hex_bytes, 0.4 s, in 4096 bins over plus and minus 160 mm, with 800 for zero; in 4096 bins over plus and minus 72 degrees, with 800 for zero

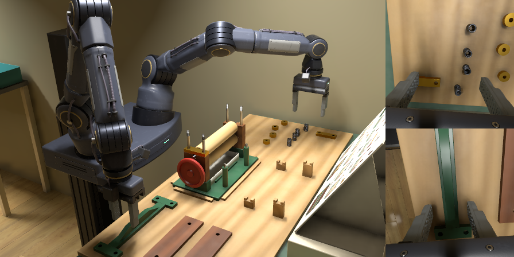R -196 624 842, 0 100 0, 84 0 -54, 49. L 379 564 1337, -1 100 0, -84 -1 54, 87. Base. Camera 691, -2 42 91, 100 5 0

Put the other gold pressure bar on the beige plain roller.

8098007FC8008008008DC57D5C7A4880080880033F800800800
